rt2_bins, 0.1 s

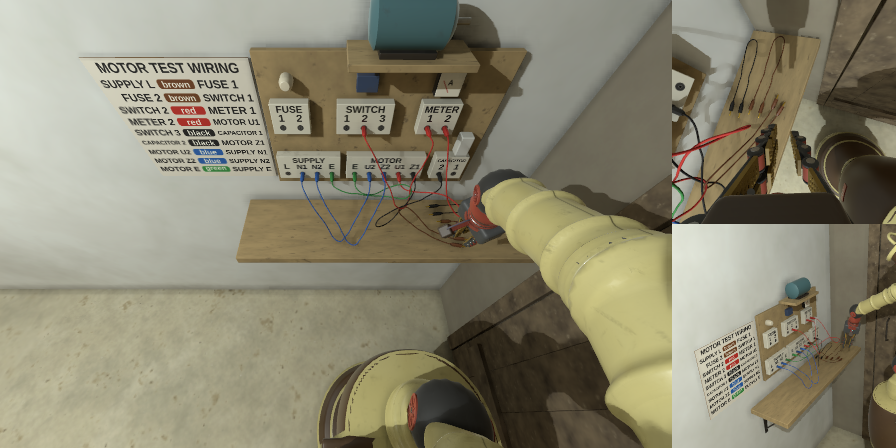R 414 -166 164, 30 -25 -92, -92 -33 -21, 21. Base. Camera 46 188 743, 59 -2 -81, -4 -100 0

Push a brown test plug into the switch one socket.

0 128 122 119 135 127 116 215 128 128 128
